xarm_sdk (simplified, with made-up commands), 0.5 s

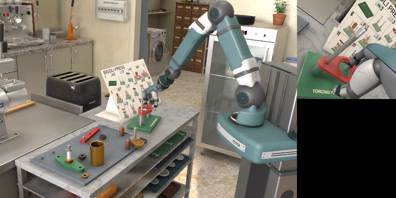R 331 -426 115, 0 0 -100, 51 -86 0, 24, tips 15 20 125, 16 74 125, 7 44 74. Base. Camera 754 992 670, -26 -91 -33, -96 26 6
arm.set_servo_cartesian([331.0, -425.6, 115.3, 179.9, -0.1, 30.7])
arm.set_gripper_position(213)
arm.move_thumb(14.9, 19.8, 124.7)
arm.move_index(15.5, 73.8, 125.5)
arm.move_middle(6.6, 44.0, 73.9)
base.move(0.0, 0.0, 0.0)

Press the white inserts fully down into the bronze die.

arm.set_servo_cartesian([328.8, -420.7, 92.4, 180.0, 0.0, 30.6])
arm.set_gripper_position(215)
arm.move_thumb(15.2, 19.0, 124.9)
arm.move_index(15.6, 74.0, 125.4)
arm.move_middle(6.6, 43.4, 73.5)
